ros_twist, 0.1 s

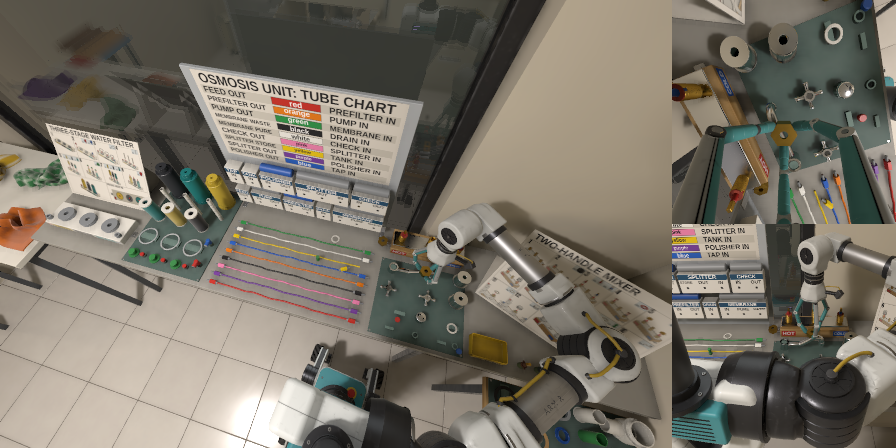R 519 -146 90, 0 0 -100, -72 70 0, 30, tips 0 -21 199, 18 10 200, -19 11 199. Base. Camera 101 17 971, 47 19 -86, 36 -93 0

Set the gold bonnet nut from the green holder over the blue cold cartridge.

twist: {linear: {x: 0.180, y: -0.124, z: 0.096}, angular: {x: 0.01, y: 0.02, z: 0.49}}
gripper: {position: 0.015}
thumb: {thumb_x: 0.000, thumb_y: 0.000, thumb_z: 0.000}
index: {index_x: 0.000, index_y: 0.000, index_z: 0.000}
middle: {middle_x: 0.000, middle_y: 0.000, middle_z: 0.000}
cmd_vel: {linear: {x: 0.000, y: 0.000}, angular: {z: 0.00}}
